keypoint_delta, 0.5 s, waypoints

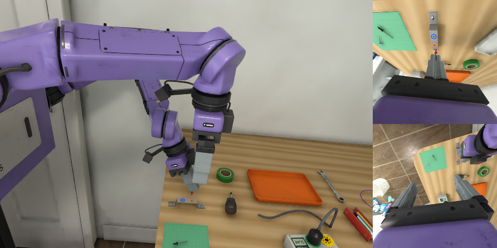R 57 288 400, 0 100 0, 7 0 100, 94. L 65 482 540, 45 89 -11, 24 0 97, 1. Camera 556, 4 46 89, 100 -9 0

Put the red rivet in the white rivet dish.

R500500500 L555485609394528522397528531
